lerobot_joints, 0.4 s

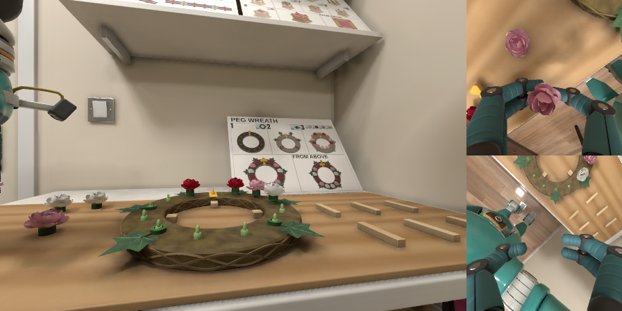R joints 158 74 -75 115 142 -106 129, 300 -143 1169, -1 1 -100, 70 -71 -1, 49, tips 0 -33 130, 12 32 131, -12 32 131. L joints 144 85 -109 128 -71 75 -71, 403 221 926, 0 0 -100, -72 -70 0, 8, tips 0 17 129, 12 -8 130, -12 -9 130. Torso joints 384. Base. Head -9 0. Camera 184 -14 981, 99 -16 0, -16 -99 0
{"right_j1.pos": 158.2, "right_j2.pos": 74.5, "right_j3.pos": -74.8, "right_j4.pos": 114.7, "right_j5.pos": 141.7, "right_j6.pos": -105.8, "right_j7.pos": 129.3, "right_grip.pos": 38, "right_thumb_x.pos": 0.0, "right_thumb_y.pos": -33.4, "right_thumb_z.pos": 130.0, "right_index_x.pos": 11.5, "right_index_y.pos": 32.2, "right_index_z.pos": 131.2, "right_middle_x.pos": -11.5, "right_middle_y.pos": 32.2, "right_middle_z.pos": 131.4, "left_j1.pos": 143.8, "left_j2.pos": 84.9, "left_j3.pos": -109.3, "left_j4.pos": 128.1, "left_j5.pos": -70.6, "left_j6.pos": 75.0, "left_j7.pos": -70.8, "left_grip.pos": 6, "left_thumb_x.pos": 0.0, "left_thumb_y.pos": 16.7, "left_thumb_z.pos": 128.7, "left_index_x.pos": 11.5, "left_index_y.pos": -7.6, "left_index_z.pos": 129.9, "left_middle_x.pos": -11.5, "left_middle_y.pos": -9.2, "left_middle_z.pos": 130.4, "t1.pos": 383.9, "forward.pos": 0.0, "left.pos": 0.0, "turn_left.pos": 0.0, "pan.pos": -9.4, "tilt.pos": 0.0}

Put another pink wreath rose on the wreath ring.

{"right_j1.pos": 158.2, "right_j2.pos": 74.5, "right_j3.pos": -74.8, "right_j4.pos": 114.8, "right_j5.pos": 141.8, "right_j6.pos": -105.8, "right_j7.pos": 129.3, "right_grip.pos": 39, "right_thumb_x.pos": 0.0, "right_thumb_y.pos": -33.6, "right_thumb_z.pos": 129.8, "right_index_x.pos": 11.5, "right_index_y.pos": 32.4, "right_index_z.pos": 131.2, "right_middle_x.pos": -11.5, "right_middle_y.pos": 32.9, "right_middle_z.pos": 131.5, "left_j1.pos": 143.9, "left_j2.pos": 74.4, "left_j3.pos": -103.6, "left_j4.pos": 124.4, "left_j5.pos": -66.5, "left_j6.pos": 75.4, "left_j7.pos": -93.5, "left_grip.pos": 0, "left_thumb_x.pos": 0.0, "left_thumb_y.pos": 14.2, "left_thumb_z.pos": 129.0, "left_index_x.pos": 11.5, "left_index_y.pos": -5.1, "left_index_z.pos": 129.8, "left_middle_x.pos": -11.5, "left_middle_y.pos": -6.1, "left_middle_z.pos": 129.1, "t1.pos": 383.9, "forward.pos": 0.0, "left.pos": 0.1, "turn_left.pos": 0.0, "pan.pos": -9.4, "tilt.pos": 0.0}
